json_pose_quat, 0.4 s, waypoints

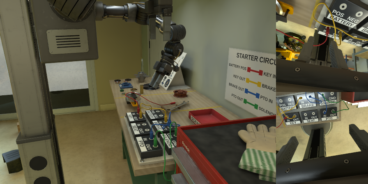R 343 -177 421, 0 0 -100, 0 -100 0, 110. L 429 107 170, -55 -3 -84, 6 -100 0, 34. Base. Camera 54 -879 454, 27 92 -29, 96 -29 -3
{"right": {"position": [0.343, -0.177, 0.421], "rotation": [0.001, -1.000, 0.000, 0.000], "gripper": 0.110}, "left": {"position": [0.429, 0.107, 0.170], "rotation": [0.009, 0.958, 0.028, -0.285], "gripper": 0.034}, "base": [0.000, 0.000, 0.000]}

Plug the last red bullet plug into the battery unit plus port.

{"right": {"position": [0.344, -0.177, 0.420]}, "left": {"position": [0.501, 0.160, 0.165], "rotation": [0.005, 0.994, 0.048, -0.096]}}
